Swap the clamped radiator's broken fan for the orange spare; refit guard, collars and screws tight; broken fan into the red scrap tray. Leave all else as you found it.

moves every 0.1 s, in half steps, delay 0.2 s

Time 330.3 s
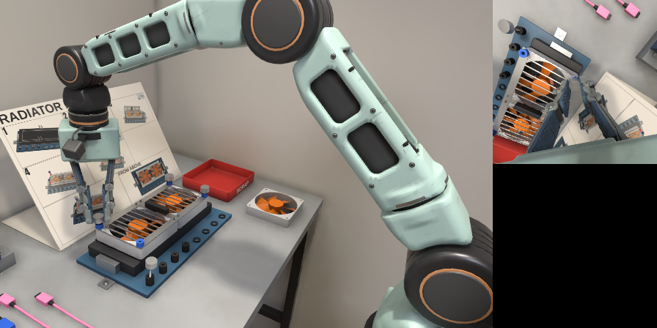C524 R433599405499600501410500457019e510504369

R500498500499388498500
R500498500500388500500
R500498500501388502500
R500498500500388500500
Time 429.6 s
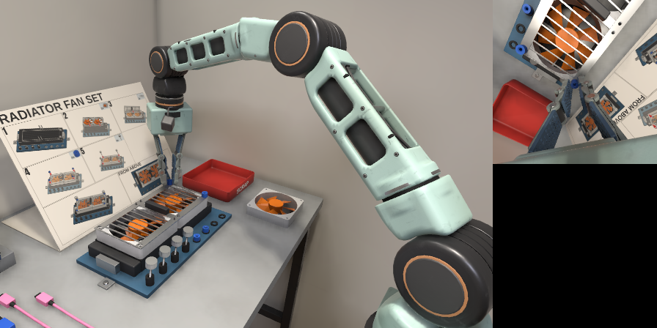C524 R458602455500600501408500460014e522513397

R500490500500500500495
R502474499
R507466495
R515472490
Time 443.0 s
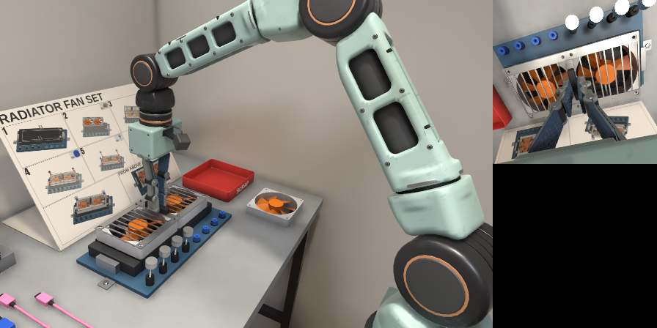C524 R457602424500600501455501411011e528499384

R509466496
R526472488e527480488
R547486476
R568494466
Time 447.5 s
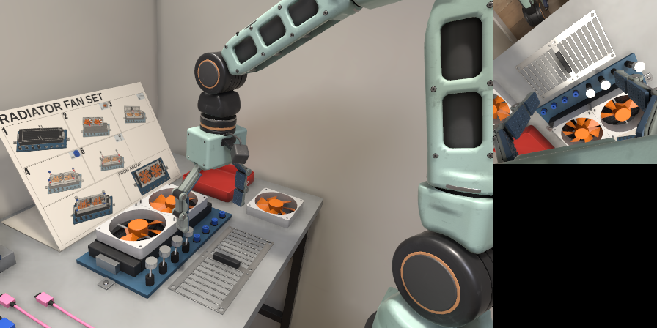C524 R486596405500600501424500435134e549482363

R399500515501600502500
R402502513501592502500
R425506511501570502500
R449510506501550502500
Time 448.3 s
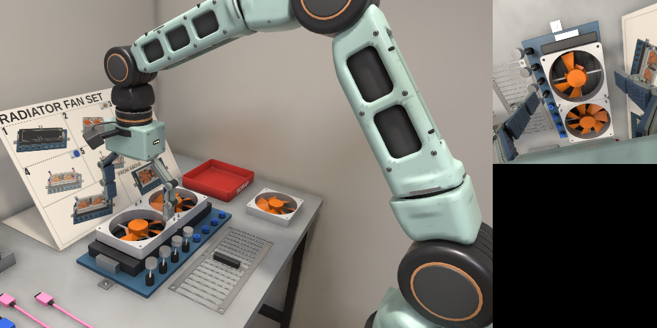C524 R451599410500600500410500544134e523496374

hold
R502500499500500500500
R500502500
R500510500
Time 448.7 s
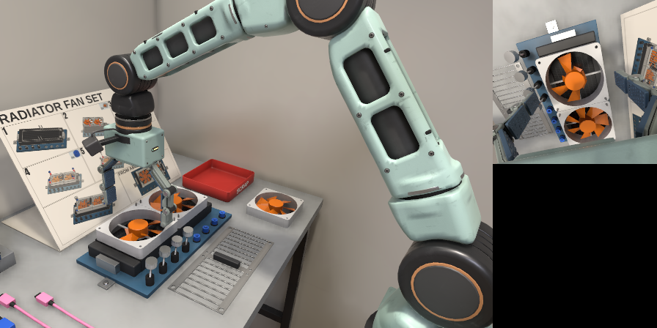C524 R450601411499600501411499545134e523497374

R500522500
R500528500
R500530500
R500528500
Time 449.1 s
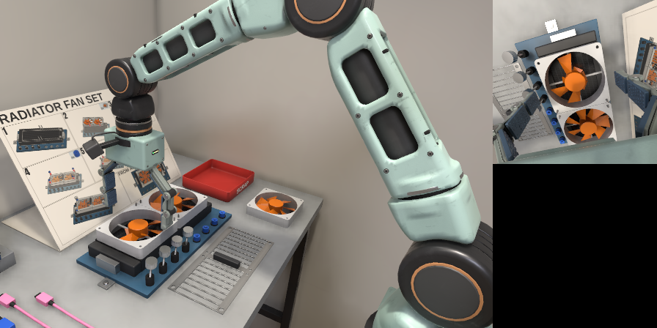C524 R450604411500600501411499545134e522497374

R500522500
R500512500
hold
hold
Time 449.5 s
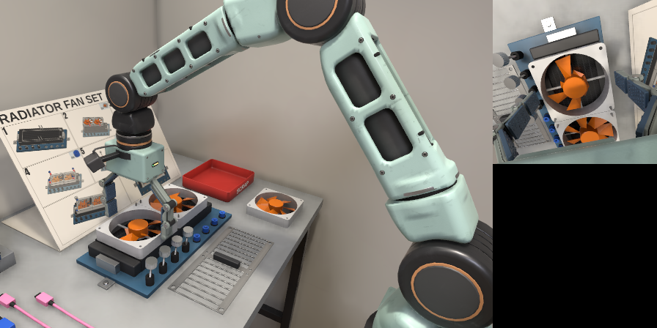C524 R450609411500600501411499545134e520499376

hold
R500500500500500500476
hold
hold
hold
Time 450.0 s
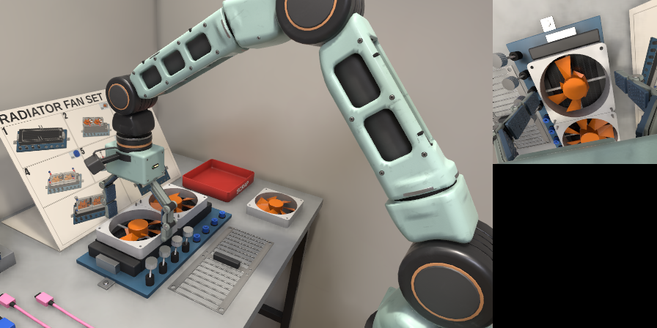C524 R450610411500600501411499545133e520499376

hold
hold
hold
hold
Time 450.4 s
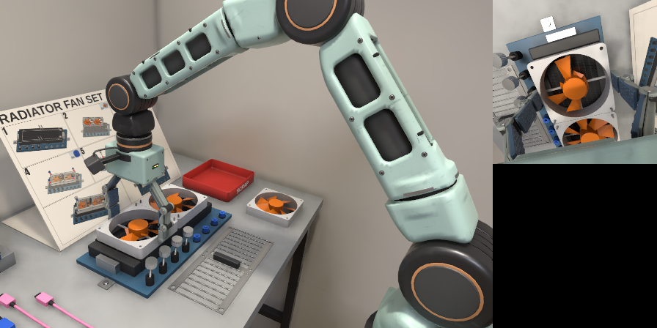C524 R450610411500600501411499545119e520499376

R500494500
R500482500
R500470500
R500468500
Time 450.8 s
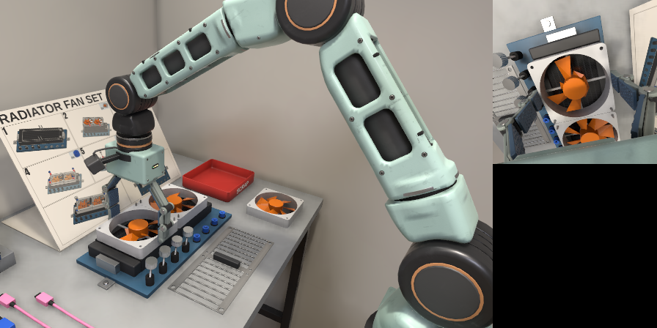C524 R450610411500600501411499545118e520499376

R500466500
R500466500
R504468505
R507472512
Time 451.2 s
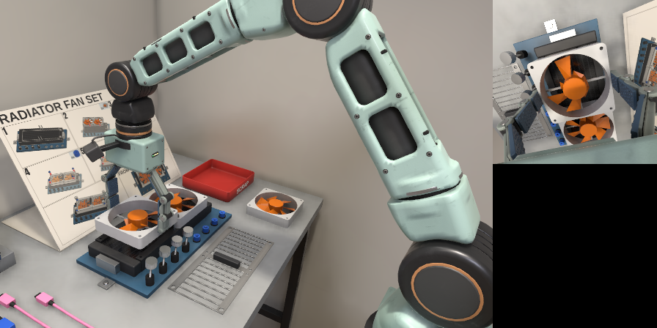C524 R450603411499600501411499545118e522497374

R513480529
R523492549
R532498569500502500500
R538500584
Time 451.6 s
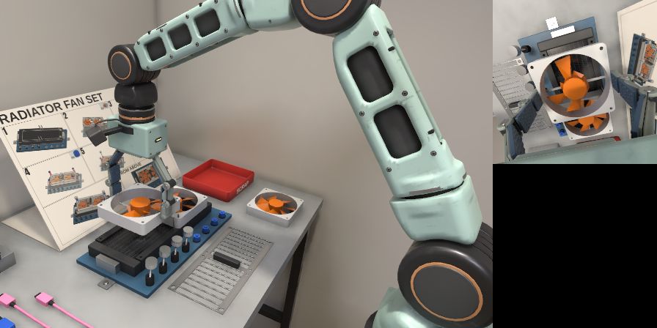C524 R452597414499600501411499545118e524496374

R543500593e516516543
R545500596
R544498595
R543498593502502499500
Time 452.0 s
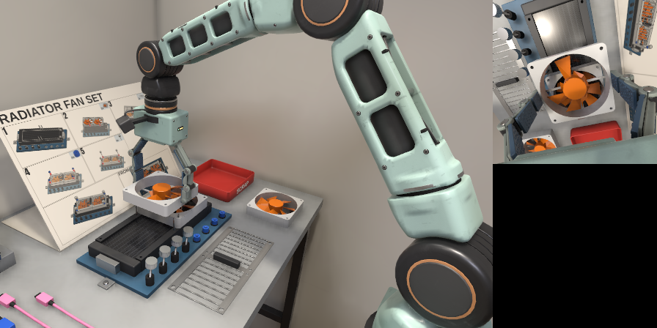C524 R460597431500600501411499546118e527498381

R543500593
R544500595
R544500595
R543500593501502502500
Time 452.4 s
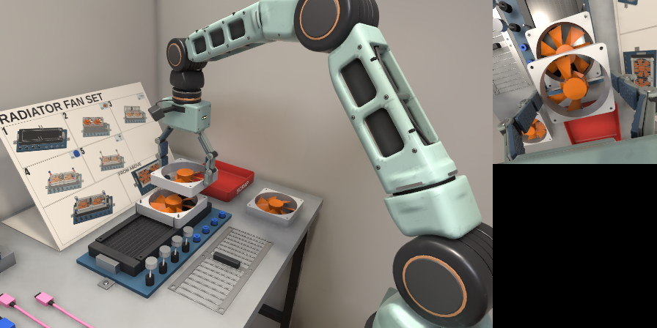C524 R470597452500600501411500546118e529503391

R541500593
R544500595
R541502585
R532508569502502499500
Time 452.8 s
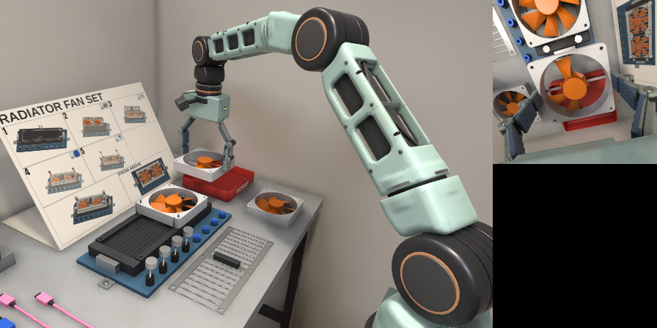C524 R480597473499600500412499547118e530513402

R521518550
R515534533
R509542518
R503544507
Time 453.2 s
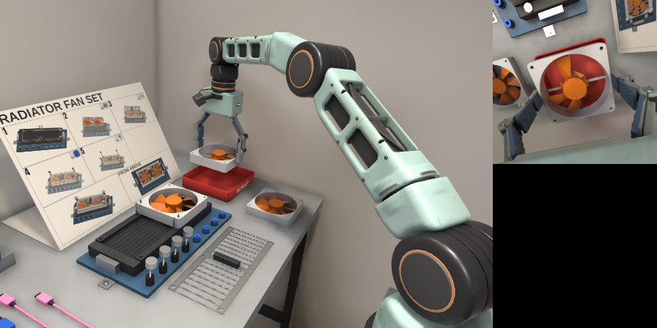C524 R487599488500600500412500548118e531525412

R501532502
R500514500
hold
hold
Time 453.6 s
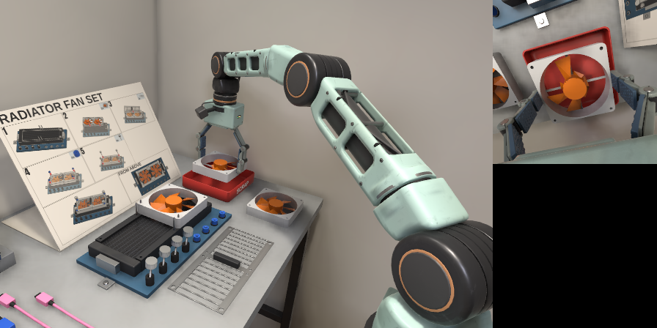C524 R489608491500600501412500548118e531529414

R499516498
R497532499
R498540501
R500536500
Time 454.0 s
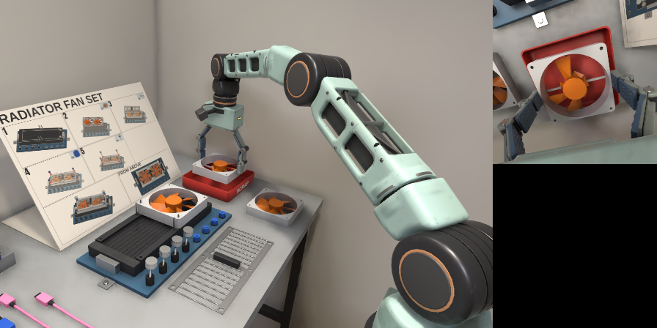C524 R489609490500600501412499548118e531529414

R502528499
R500518500
R500508500
hold
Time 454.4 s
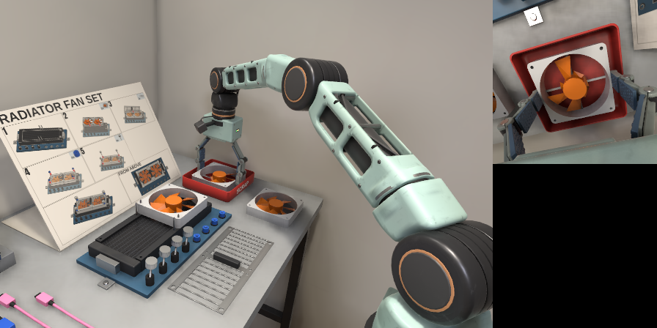C524 R488617491500600501412499548118e530531415

hold
R500500500500500500510
R500500500500500500504
hold
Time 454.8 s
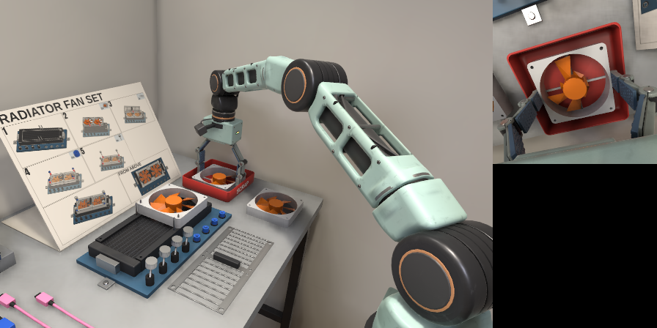C524 R488619490500600501412500548118e530532415

hold
R500496500
R500476500
R500450500
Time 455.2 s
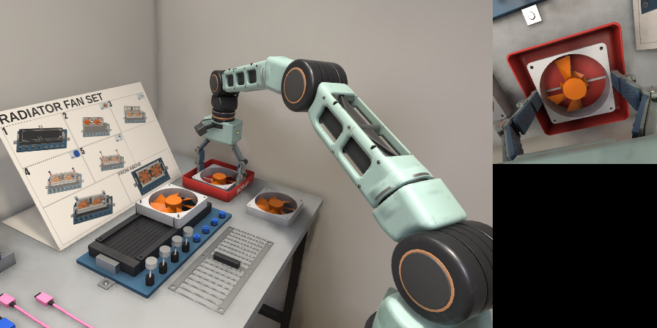C524 R488619490500600501412500548122e530532415

R500430500
R501424497
R510438492e514472493
R520460484
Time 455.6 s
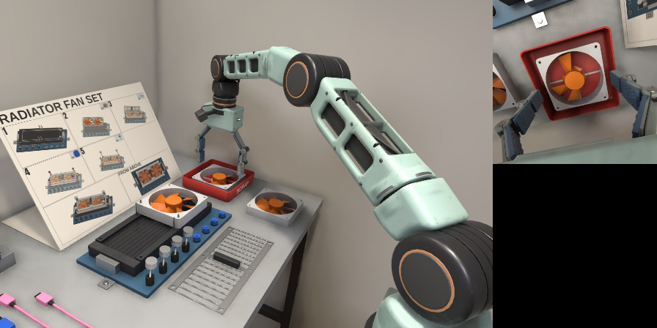C524 R488607491500600501412499548123e531529414

R537478473
R551490459
R568496449500498500500
R578498441
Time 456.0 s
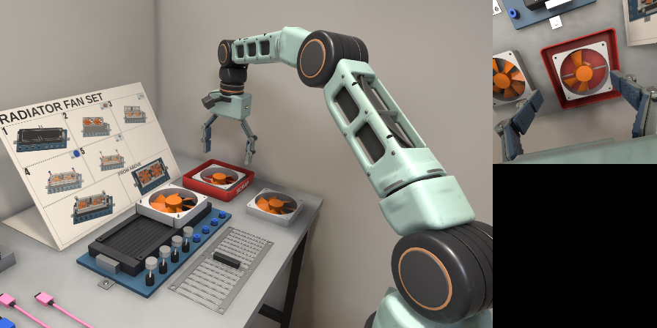C524 R494599486500600501412499548123e535519410

R579498438
R581500437
R580500440
R574502442
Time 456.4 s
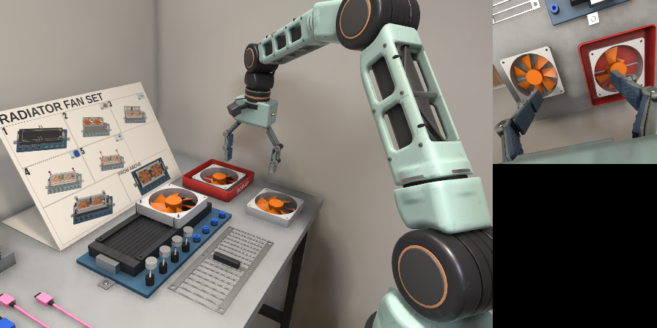C524 R511599473499600502412499547123e546502398

R558508455
R541516467
R525532480
R514546491
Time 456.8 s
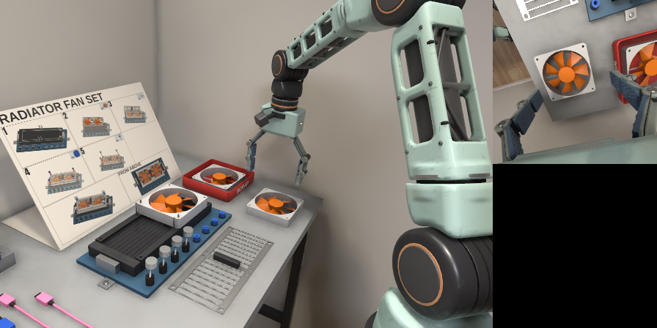C524 R526600462499600502412499547123e554492387

R505550496e502514523
R502542499
R500524500
hold
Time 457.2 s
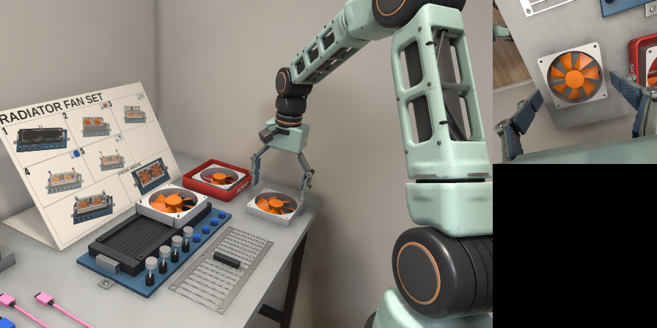C524 R528609459500600501412499547123e555493389

hold
hold
R500512500500500500515
R500524500
R500528500
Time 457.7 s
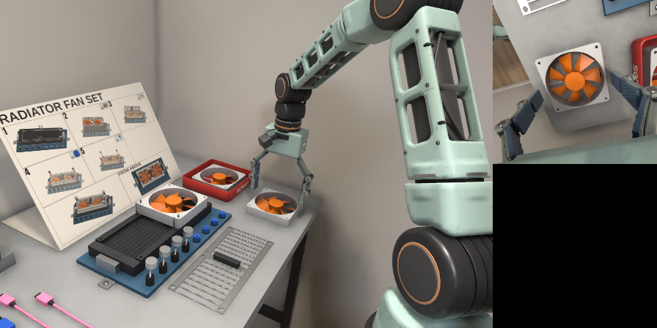C524 R528611460500600501412500547123e555494390

R500526500
R500524500
R500520500
R500512500
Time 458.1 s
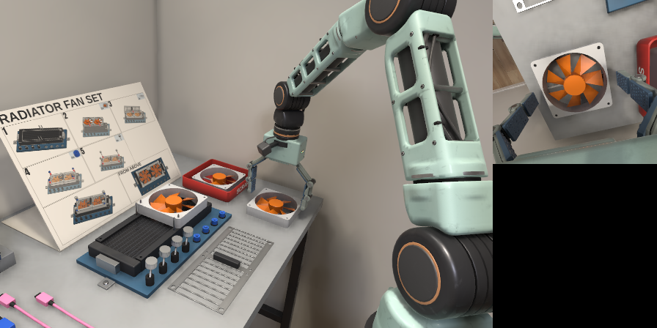C524 R528617460500600501412500547138e554496393

hold
hold
R500500500500500500472
hold
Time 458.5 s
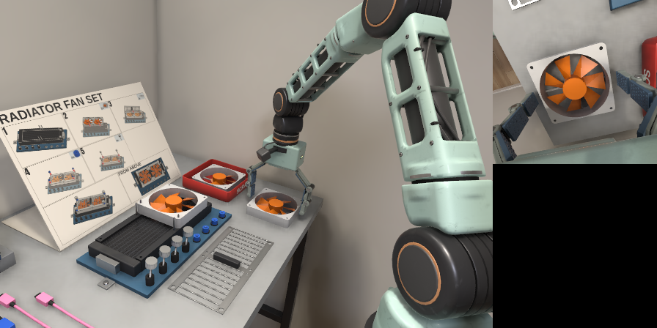C524 R528620460500600501412500547138e553497394

hold
hold
hold
hold
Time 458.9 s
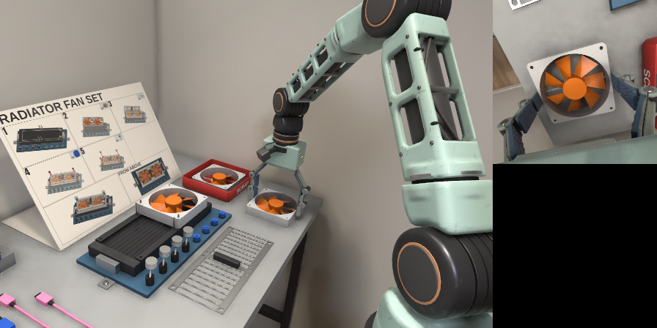C524 R528620460500600501412500547119e553497394

R500496500
R500476500
R500450500
R500426500
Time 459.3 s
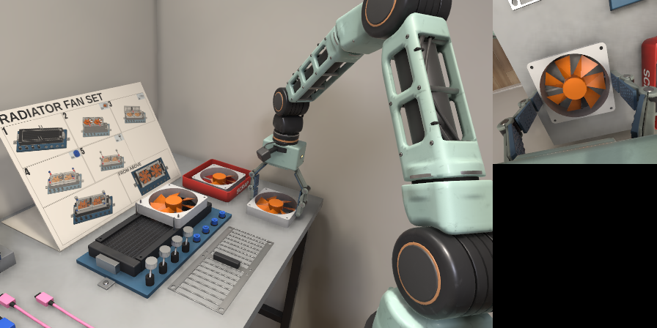C524 R528619460500600501412500547119e553497394

R500414500
R497424497
R491446493
R475470486
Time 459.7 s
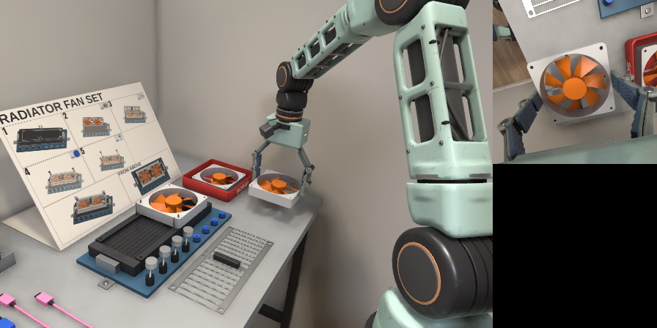C524 R528603459500600501412499547118e555492387

R460484474
R441494462500498500500
R425498453
R416498448
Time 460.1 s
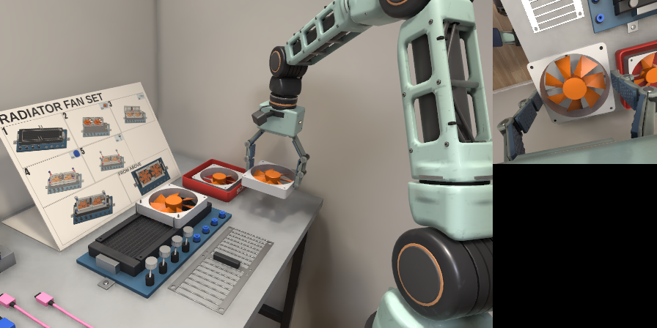C524 R522597455500600501412500547118e554489383

R416500446
R418500445
R415498444e478502493
R415498444
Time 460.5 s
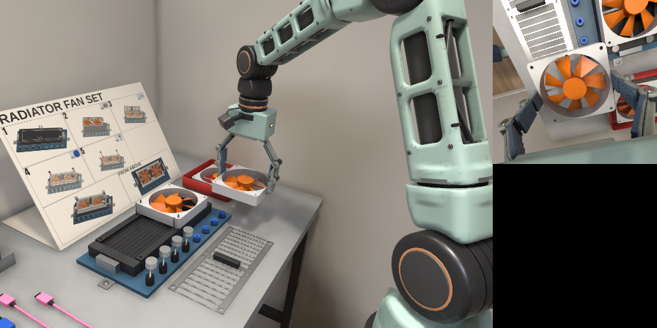C524 R503597444500600501411500546118e549488379

R416500446
R416500446498498501500
R416498448
R416498446
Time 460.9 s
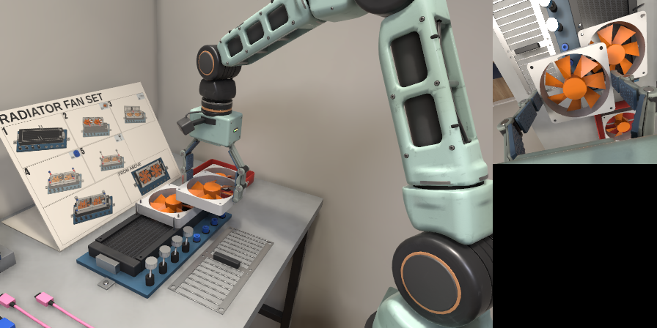C524 R484597432500600501411500546118e543489377

R413500445501498502500
R416500446
R420500447
R432502455
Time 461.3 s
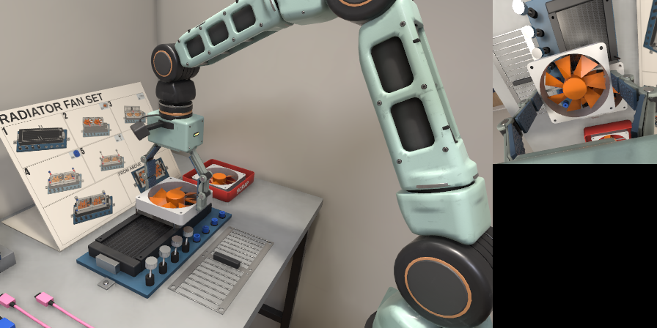C524 R465597420500600501411500545118e534492376

R447506467
R467514480
R484520491
R495514498
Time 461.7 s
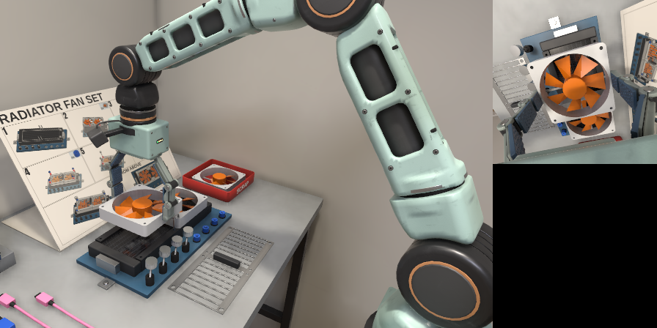C524 R451598411500600501411500545118e525495375

R499504498
hold
hold
R501504502
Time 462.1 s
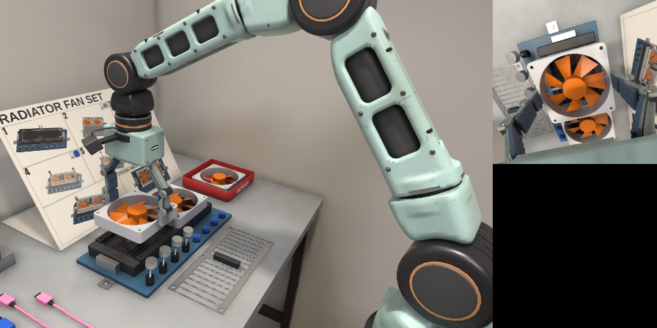C524 R450601410499600501411499545118e523497375

R501508502
R500512500
R500510500
R500506500
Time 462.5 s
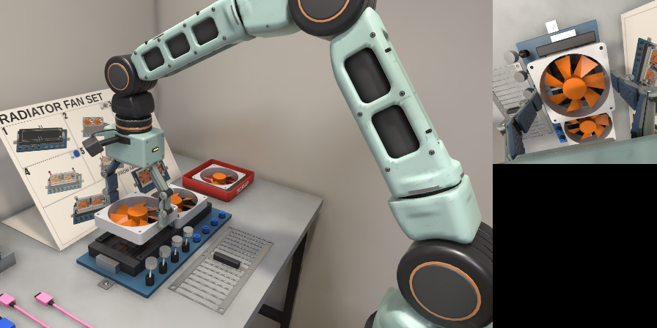C524 R450602411499600501411499545118e523497375

hold
hold
R500510500
R500522500
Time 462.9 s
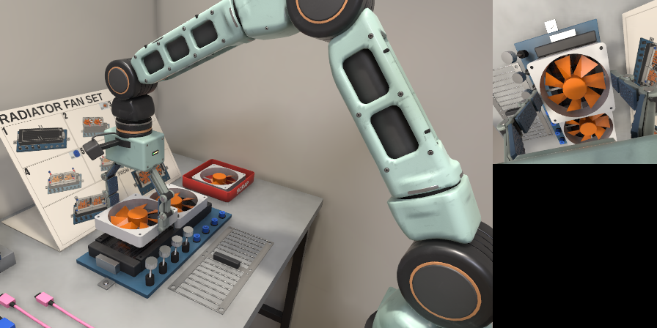C524 R450603411499600501411499545118e523497375

R499526498e495508510
R499524498e495508510
R500518500e496506506
R500512500
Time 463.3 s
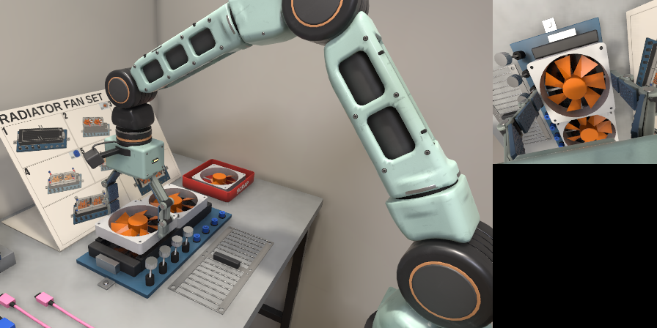C524 R450608411500600501411499545118e522498377

R500504500
hold
R500500500
hold
R500500500500500500511
hold
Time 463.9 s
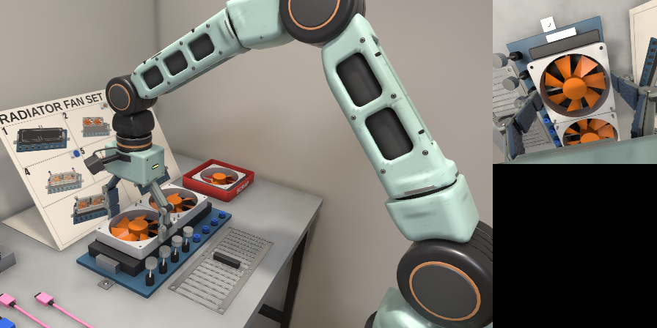C524 R450610411500600501411499545118e521499378

hold
hold
R500498500
R500478500
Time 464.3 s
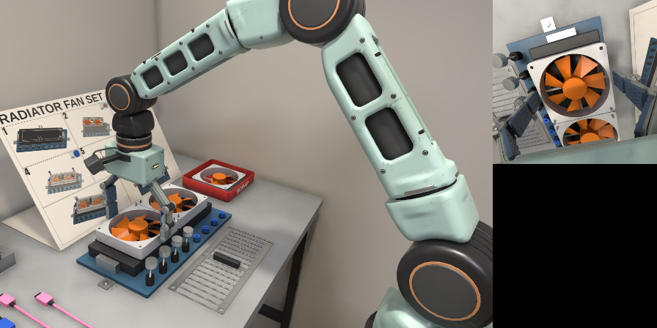C524 R450610411500600501411499545130e521499378

R502454499
R508448499500494500500
R516458498500484500500
R537476495500466500500
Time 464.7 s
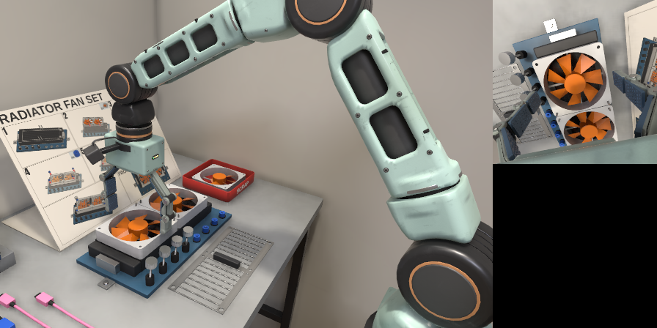C524 R451603410499600501410499544130e523498376

R557488492500446500500
R579496489499424498500
R596498488499410498500
R603500485500404500500
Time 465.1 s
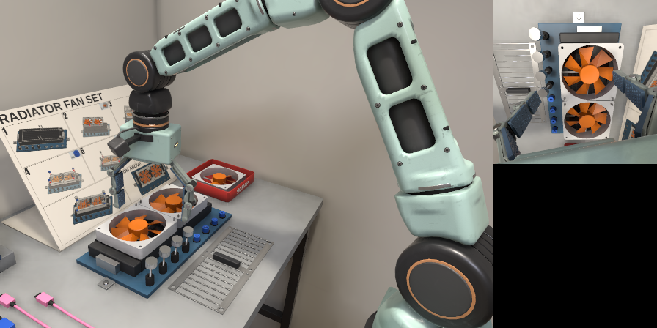C524 R460599409499600501401499513130e531492374

R603500485499400498500
R599500486499404498500
R591502487499412498500
R571506490499432498500
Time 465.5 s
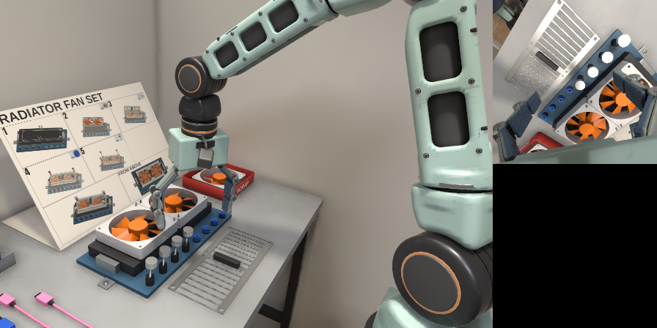C524 R483599406499600501418500442130e546484368

R548516492499454498500
R526536496499474498500
R513550500499488498500
R504552500
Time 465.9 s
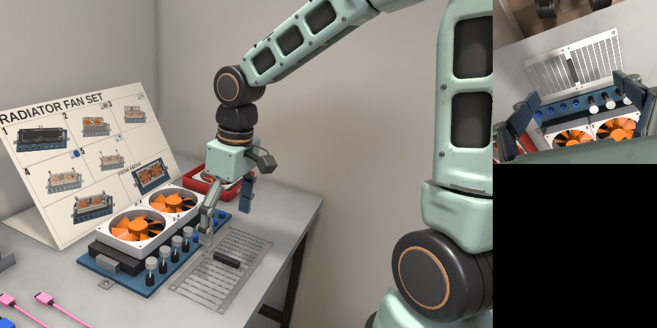C524 R497602404499600501452500412130e555481360

R500544500e489512534
R500526500502500499500
hold
hold
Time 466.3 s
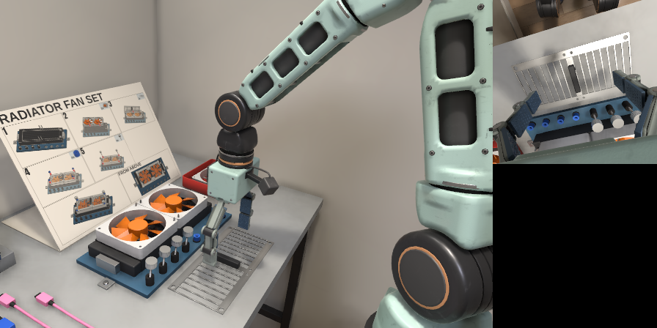C524 R498612404500600500455500411130e552483367

hold
R500510500500500500460
R500518500500500500460
R500520500500500500460
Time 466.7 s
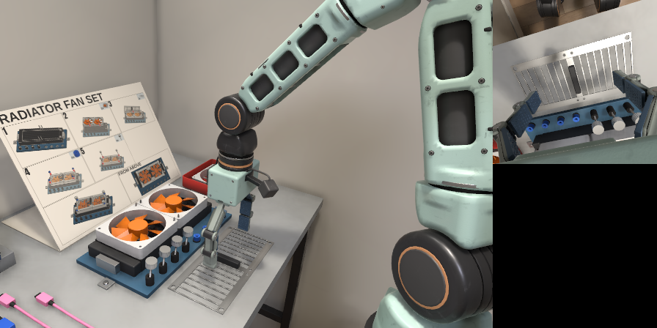C524 R498613404500600501455501411130e552483367

R500516500500500500460
R500516500500500500460
R500514500500500500460
R500508500500500500460
